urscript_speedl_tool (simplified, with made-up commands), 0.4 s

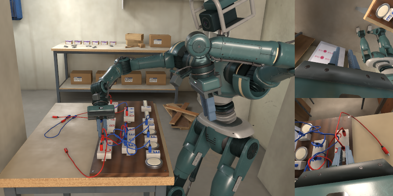R -170 497 1013, 15 74 -66, -97 0 -22, 11. L 188 290 740, 26 97 4, -18 1 98, 26. Base. Camera 1432, 1 31 95, 100 -3 0

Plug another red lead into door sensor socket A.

right: speedl(in_tool([-0.016, 0.000, 0.018, 0.00, 0.00, 0.00]), a=5)
right: rq_move(239)
left: speedl(in_tool([0.000, 0.000, 0.000, 0.00, 0.00, 0.00]), a=5)
left: rq_move(194)
set_base([0.000, 0.000, 0.000])
